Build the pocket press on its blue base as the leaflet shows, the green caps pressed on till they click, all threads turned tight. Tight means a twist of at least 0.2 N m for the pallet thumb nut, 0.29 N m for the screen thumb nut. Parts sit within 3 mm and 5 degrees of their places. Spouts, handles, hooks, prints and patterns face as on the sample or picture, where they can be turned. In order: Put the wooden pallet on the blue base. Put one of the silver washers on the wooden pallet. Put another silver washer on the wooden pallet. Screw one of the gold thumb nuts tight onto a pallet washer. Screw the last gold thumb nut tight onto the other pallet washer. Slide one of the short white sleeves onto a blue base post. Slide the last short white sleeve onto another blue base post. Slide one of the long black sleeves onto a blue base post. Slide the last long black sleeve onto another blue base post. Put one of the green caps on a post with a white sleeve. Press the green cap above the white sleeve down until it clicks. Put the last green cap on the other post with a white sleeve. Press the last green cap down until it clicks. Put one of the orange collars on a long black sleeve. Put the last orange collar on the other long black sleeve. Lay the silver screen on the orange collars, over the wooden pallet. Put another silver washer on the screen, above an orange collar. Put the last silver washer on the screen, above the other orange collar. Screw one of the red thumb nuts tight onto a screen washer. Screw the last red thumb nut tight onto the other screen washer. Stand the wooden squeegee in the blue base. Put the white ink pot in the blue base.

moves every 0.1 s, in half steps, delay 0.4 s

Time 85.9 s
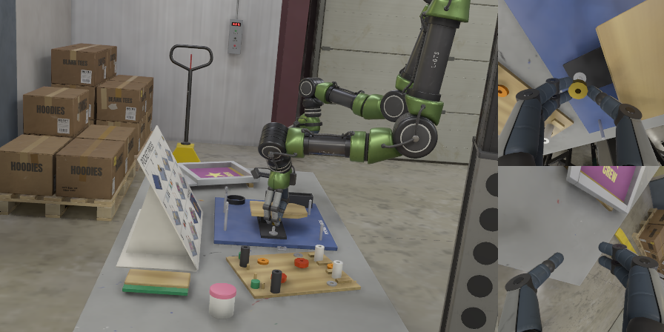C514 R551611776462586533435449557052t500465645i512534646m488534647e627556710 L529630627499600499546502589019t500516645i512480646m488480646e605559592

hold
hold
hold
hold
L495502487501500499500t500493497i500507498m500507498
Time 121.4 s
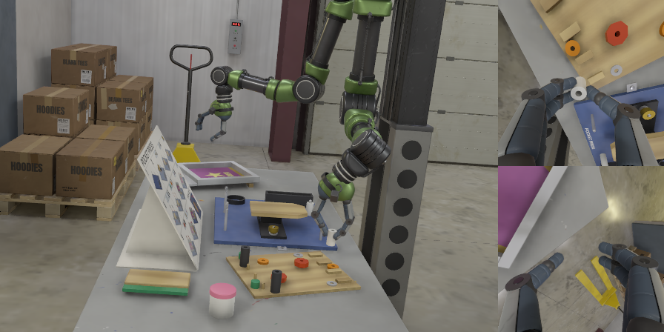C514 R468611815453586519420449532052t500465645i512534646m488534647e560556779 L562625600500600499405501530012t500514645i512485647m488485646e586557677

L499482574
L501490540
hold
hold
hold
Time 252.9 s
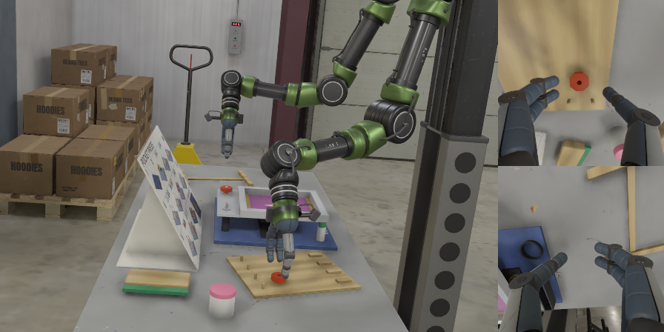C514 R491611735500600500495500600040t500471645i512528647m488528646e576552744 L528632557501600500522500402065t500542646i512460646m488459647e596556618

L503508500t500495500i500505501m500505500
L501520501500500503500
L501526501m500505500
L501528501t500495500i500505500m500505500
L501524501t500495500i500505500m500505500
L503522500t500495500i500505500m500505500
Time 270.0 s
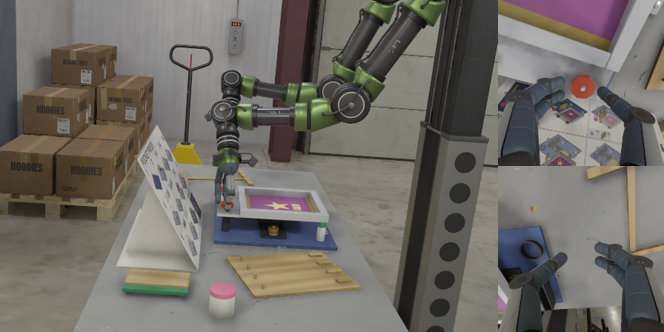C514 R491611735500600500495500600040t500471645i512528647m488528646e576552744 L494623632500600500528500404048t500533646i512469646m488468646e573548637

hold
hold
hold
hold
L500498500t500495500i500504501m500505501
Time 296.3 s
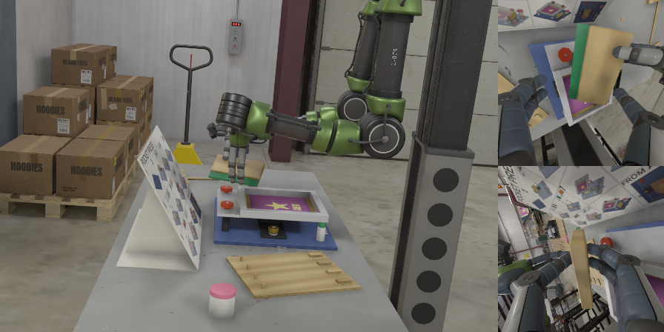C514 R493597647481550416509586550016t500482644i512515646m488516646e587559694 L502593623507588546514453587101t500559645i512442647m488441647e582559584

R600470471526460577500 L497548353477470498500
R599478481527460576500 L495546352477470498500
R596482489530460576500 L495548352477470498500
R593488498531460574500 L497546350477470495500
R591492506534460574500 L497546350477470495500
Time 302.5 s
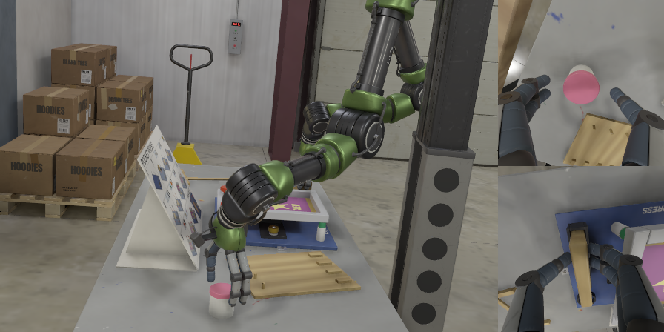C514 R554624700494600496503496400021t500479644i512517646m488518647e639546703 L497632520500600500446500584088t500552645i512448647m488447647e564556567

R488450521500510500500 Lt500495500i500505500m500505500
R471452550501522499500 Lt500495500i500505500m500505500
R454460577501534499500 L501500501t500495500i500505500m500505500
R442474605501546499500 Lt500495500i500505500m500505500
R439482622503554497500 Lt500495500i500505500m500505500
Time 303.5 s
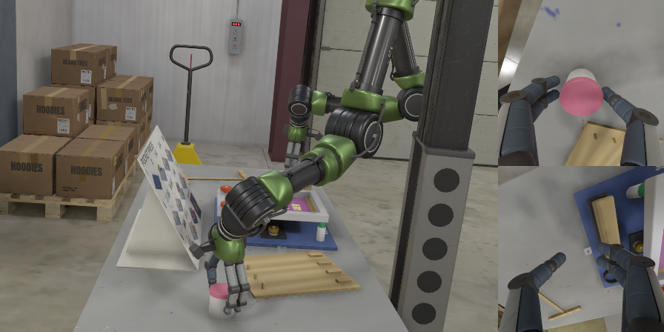C514 R544614717495600497476496403045t500468645i512530647m488530647e630551688 L497637520500600500446500584059t500537645i512462647m488461647e563556566

R560492632501574496500 Lt500495500i500505500m500505500
R582494620501570496500 Lt500501500i500500499m500505500
R600494609501568496500 Lt500497499i500503499m500502499
R610494599501562496500 Lt500491498i500506499m500505499
R612494588501558496500 Lt500485496i500510498m500508498
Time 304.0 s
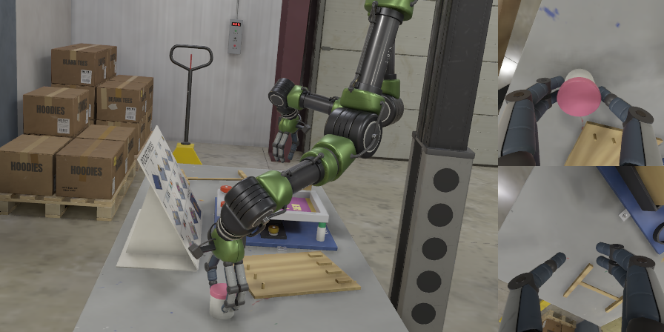C514 R542612744496600499435497424045t500468645i512530647m488531647e607557685 L497637520500600500446500584046t500531646i512468647m488467647e563556566

R598496569501546496500 Lm500510498
R576498551500536497500 Li500511498m500511498
R549500530500522497500
hold
R511500505
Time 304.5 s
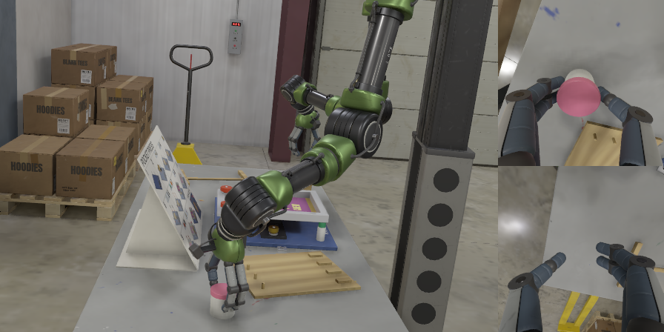C514 R561611765498600500409498459045t500468645i512530647m488531647e598559687 L497637520500600500446500584044t500529645i512468646m488468647e563556566

hold
hold
L503492500
L503484503
L503472511
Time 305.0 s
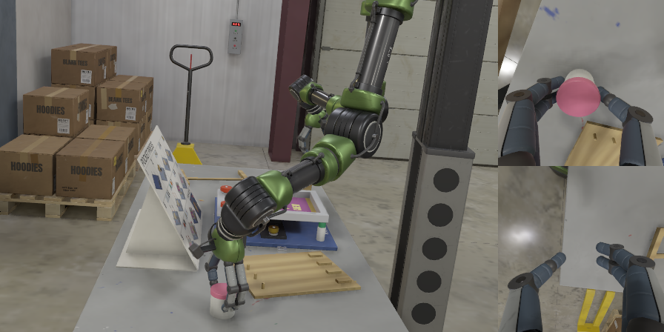C514 R569611770500600500404500471045t500468645i512530647m488531647e595559690 L497637520500600500446500584043t500529645i512469646m488468647e563556566

L502464527500504500500
L503460561500510500500
L502458596500516500500
L504462626500520500500
L505462643500524500500
L506464650500526500500
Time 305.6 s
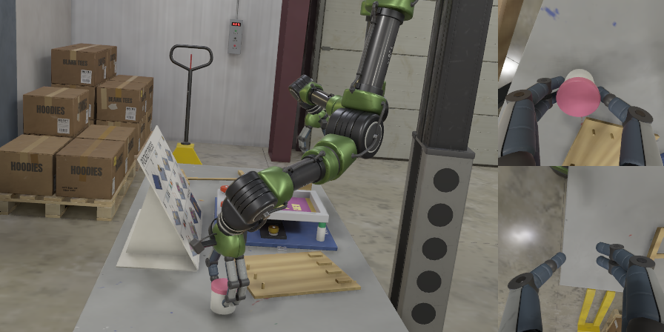C514 R569611770500600500404500471045t500468645i512530647m488531647e595559690 L497634521500600500447500584043t500529645i512469646m488468647e564556567

L506464653500526500500
L506464653503526500500
L506464653503526500500
L505464651503526500500
L506464653501526501500
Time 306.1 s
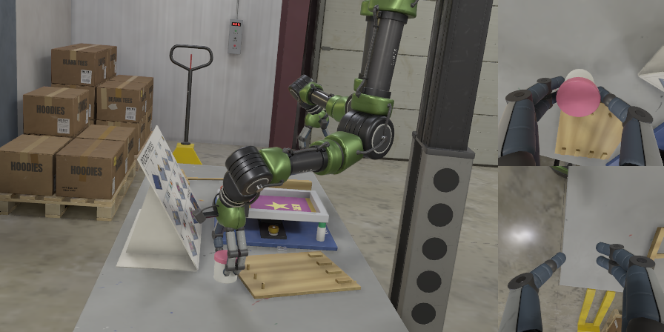C514 R569611770500600500404500471045t500468645i512530647m488531647e595559690 L498627543500600500458500591043t500529645i512469646m488468647e573559579

L505464654501526501500
L505464654501526501500
L503464653503526500500
L503464653503526500500
L503464653503526500500
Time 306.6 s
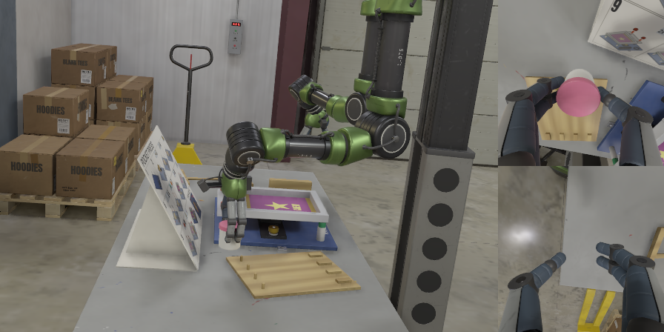C514 R569611770500600500404500471045t500468645i512530647m488531647e595559690 L498620573500600499475501597043t500529645i512469646m488468647e584559585

L505464654503526500500
L505468654503526500500
L504474656503526500500
L502480657503526500500
L502488657503526500500
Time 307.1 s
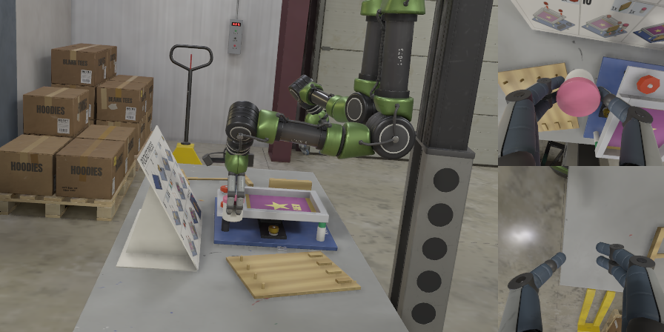C514 R569611770500600500404500471045t500468645i512530647m488531647e595559690 L499613603500600499492501600043t500529645i512469646m488468647e587558583

L504494658503526500500
L504496658503526500500
L504498658503526500500
L504498658501526501500
L504502658501526501500
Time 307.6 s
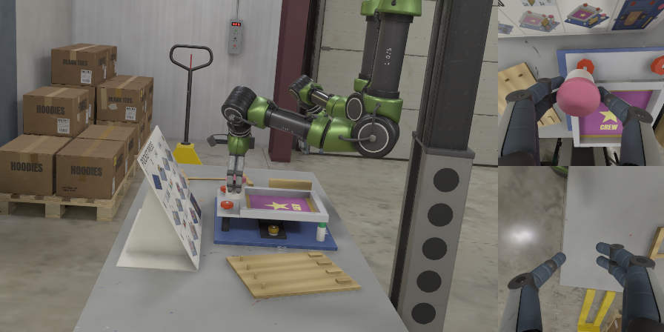C514 R569611770500600500404500471045t500468645i512530647m488531647e595559690 L500608633500600499510501600043t500529645i512469646m488468647e578559584

L502504657501526501500
L502514651503526500500
L502524643503524500500
L503542622501522499500
L502558599501516499500
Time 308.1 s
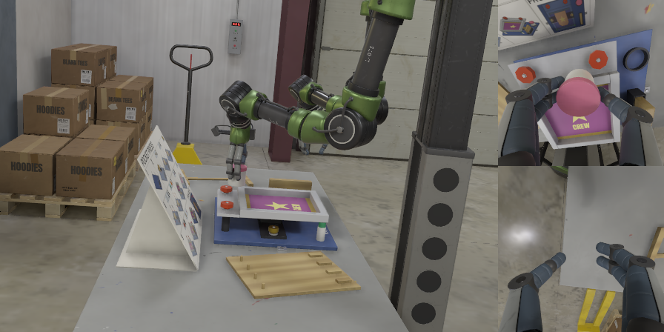C514 R569611770500600500404500471045t500468645i512530647m488531647e595559690 L501608663500600499527501596043t500529645i512469646m488468647e565557594

L503570572501512501500
L503572552501508501500
L501562534501506501500
L501548523
L500528511
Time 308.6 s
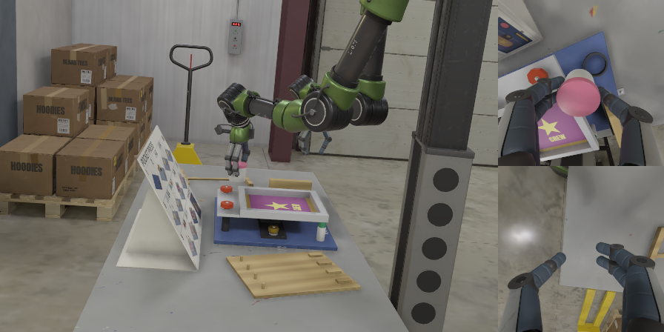C514 R569611770500600500404500471045t500468645i512530647m488531647e595559689 L501614690501600499542500591043t500529645i512469646m488468647e552551612

L502514504
hold
hold
hold
hold
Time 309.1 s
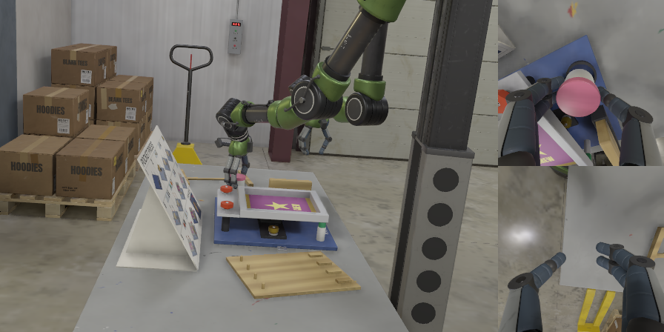C514 R569611770500600500404500471045t500468645i512530647m488531647e595559689 L501626698500600499545500589043t500529645i512469646m488468647e547546620

hold
L501498496
L503498494
hold
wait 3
L501502499501502501500
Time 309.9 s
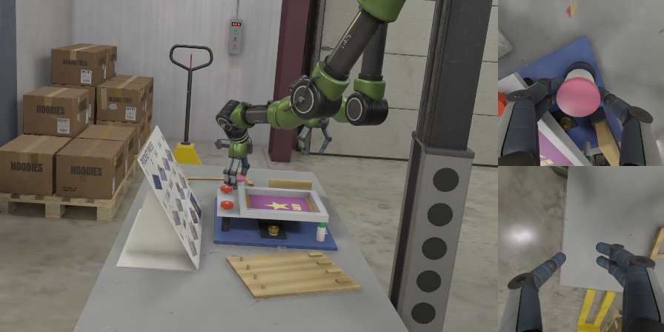C514 R569611770500600500404500471045t500468645i512530647m488531647e595559689 L501627698500600500545500589043t500529645i512469646m488468647e547546620

L501506501500502503500
L501514501499500504500
L503518503499500504500
L503522500499500504500
L503524500
L501524499
L501520499
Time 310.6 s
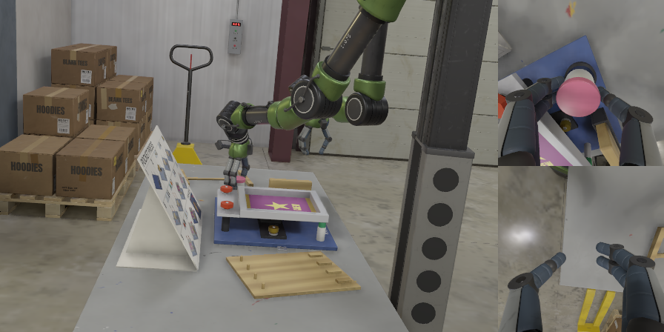C514 R569611770500600500404500471045t500468645i512530647m488531647e595559689 L501628698499600500546501589043t500529645i512469646m488468647e547546620

L501516499
L501510499
hold
hold
hold
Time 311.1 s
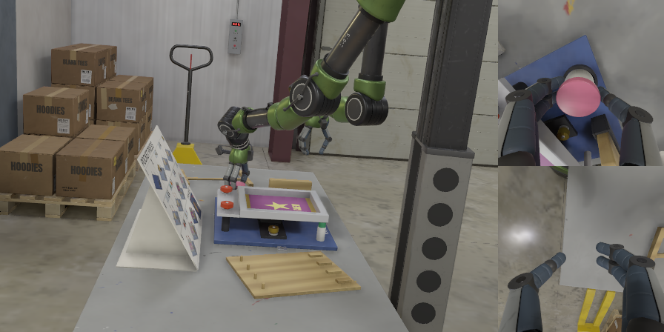C514 R569611770500600500404500471045t500468645i512530647m488531647e595559689 L501633699497600499546502589043t500529645i512469646m488468647e546544622

hold
Lt500494499i500506499m500506499
L503498497t500501500i500501500m500501500
L503496497t500502500i500498500m500498500
Lt500502500i500497500m500497500
L503492497t500503500i500496500m500496500
L501484499t500509500i500492500m500492500
L501468499t500511500i500492500m500492500
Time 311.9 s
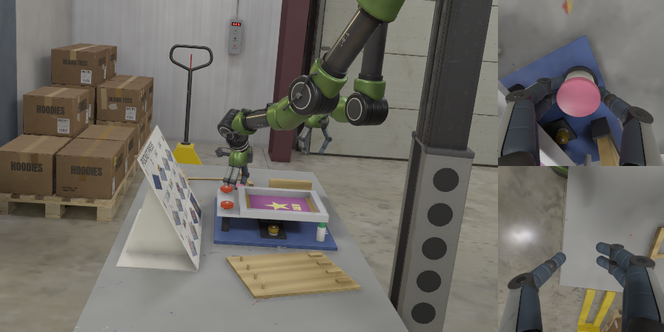C514 R569611770500600500404500471045t500468645i512530647m488531647e595559689 L501634699497600499546502589046t500531645i512468647m488467647e546544623

L501452496
L507434490t500505500
L512422481
L522412468
L529406455
L536404445
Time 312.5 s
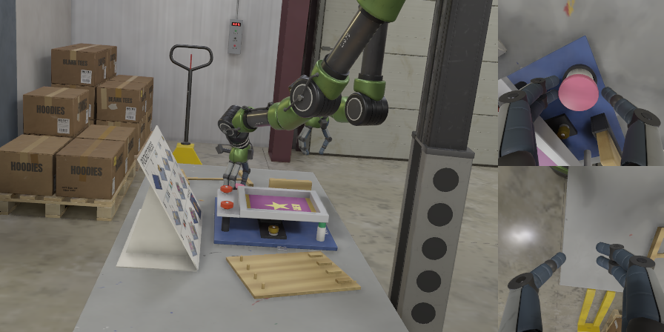C514 R569611770500600500404500471045t500468645i512530647m488531647e595559689 L501630699497600499546502589065t500541645i512459647m488459647e547545621

L538408443
L534424450
L526442461
L515464476
hold
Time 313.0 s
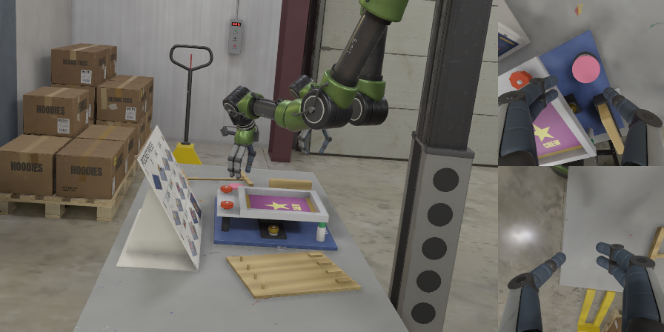C514 R569611770500600500404500471045t500468645i512530647m488531647e595559689 L505614693497600500546502589068t500543645i512458646m488458647e554551612

hold
L503498497
hold
hold
hold
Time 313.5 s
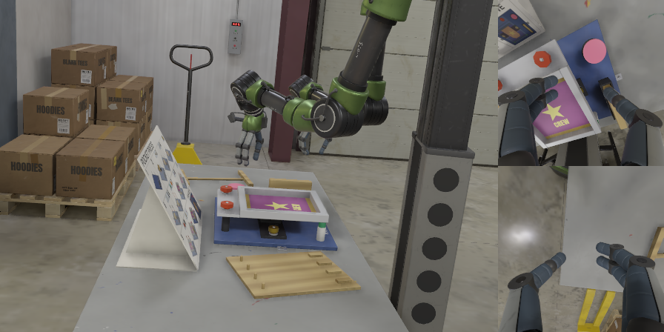C514 R569611770500600500404500471045t500468645i512530647m488531647e595559690 L509603686497600499546502589068t500543645i512458646m488458647e559554606

hold
hold
hold
hold
hold
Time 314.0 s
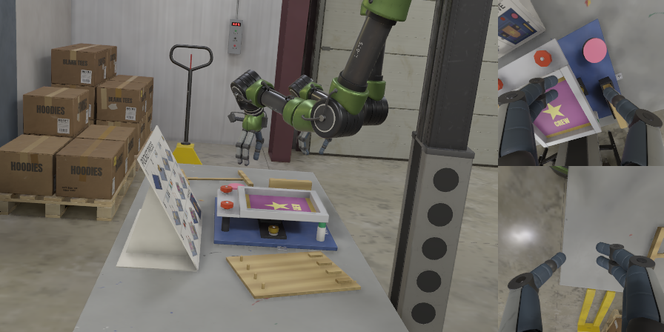C514 R569611770500600500404500471045t500468645i512530647m488531647e595559690 L509603686497600499546502589068t500543645i512458646m488458647e559554606

hold
hold
hold
hold
hold
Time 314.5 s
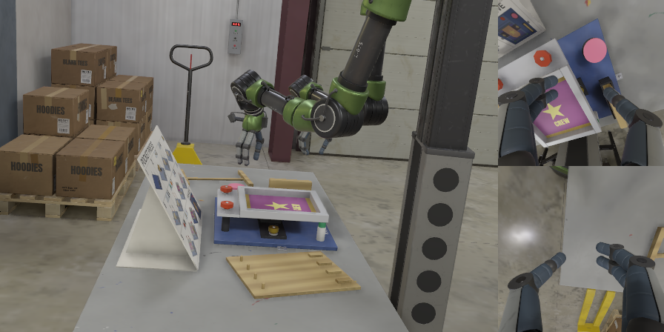C514 R569611770500600500404500471045t500468645i512530647m488531647e595559690 L509603686497600499546502589068t500543645i512458646m488458647e559554606

done
